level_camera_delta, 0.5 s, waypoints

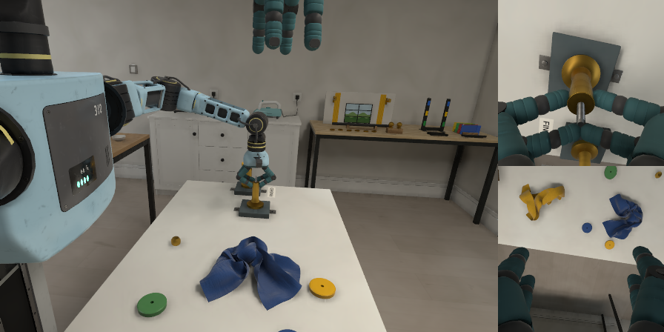R 35 -27 366, 0 100 0, -8 0 100, 112, tips 19 -66 131, 19 66 131, -19 66 131, -19 -66 131. L 32 396 943, 0 100 0, -100 0 -8, 17, tips 19 16 109, 19 -17 109, -19 -7 105, -19 7 104. Base. Camera 475, 1 32 95, 100 -3 0

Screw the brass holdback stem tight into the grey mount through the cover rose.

R500500500 L496500499500474500505t500504500i500497500m500497500r500503500 B500500500
